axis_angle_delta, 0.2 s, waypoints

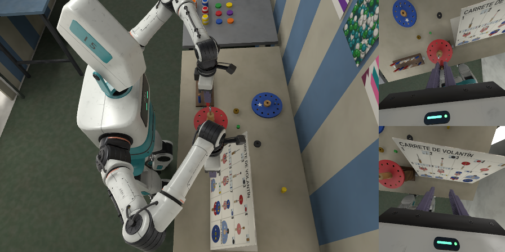R 379 -249 315, 0 0 -100, -8 -100 0, 48. L 383 32 348, -1 1 -100, -19 -98 -1, 13. Base. Camera 358 -588 1226, -5 49 -87, 100 -4 -8

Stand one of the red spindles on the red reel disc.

right position: 0.0 0.0 0.0; rotation: 0.99 0.11 0.01 0.1
left position: 0.6 -3.7 -3.7; rotation: -0.23 -0.04 0.97 3.1; gripper: 0.8
base: 0.0 0.0 0.0
